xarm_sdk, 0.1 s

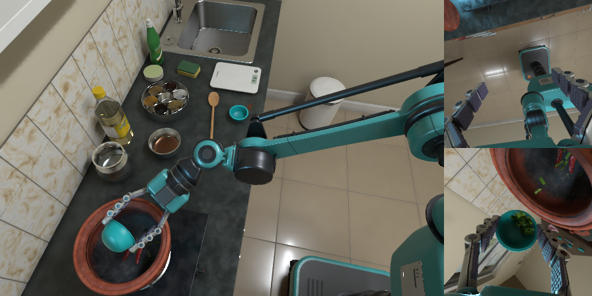R 846 36 1153, 62 69 -38, -77 43 -48, 71. L 414 202 1423, 0 0 -100, 0 -100 0, 116. Camera 598 161 1770, 11 -53 -84, -98 -20 0
right.set_servo_cartesian([846.2, 35.6, 1152.7, -128.3, 52.3, -73.9])
right.set_gripper_position(521)
left.set_servo_cartesian([414.5, 202.5, 1423.0, -180.0, 0.1, 0.0])
left.set_gripper_position(850)

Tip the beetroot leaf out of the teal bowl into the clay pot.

right.set_servo_cartesian([846.2, 36.1, 1151.9, -114.4, 60.9, -67.4])
right.set_gripper_position(451)
left.set_servo_cartesian([414.8, 202.6, 1422.8, -180.0, 0.0, 0.0])
